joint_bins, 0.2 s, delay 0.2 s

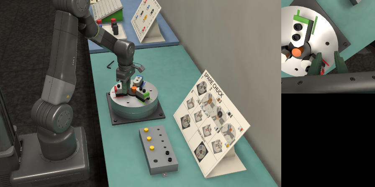R joints -47 33 99 1 47 84, 396 270 173, 0 1 -100, -61 -79 0, 28. Torso joints 509. Base. Camera 195 -969 1051, 17 79 -59, 98 -22 0

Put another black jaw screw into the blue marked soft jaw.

153 129 134 128 122 103 64 128 128 128 128
